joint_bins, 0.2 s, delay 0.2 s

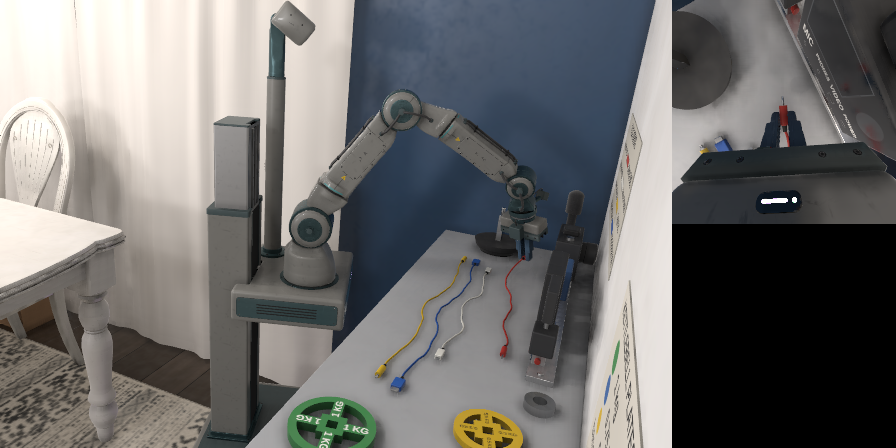R joints -2 28 -5 95 22 45 -64, 644 35 58, 25 22 -94, 74 -68 4, 11. Torso joints 378. Base. Camera 231 -1399 599, -7 94 -33, 99 10 6

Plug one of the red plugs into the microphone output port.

97 120 115 124 108 128 204 0 128 128 128 128
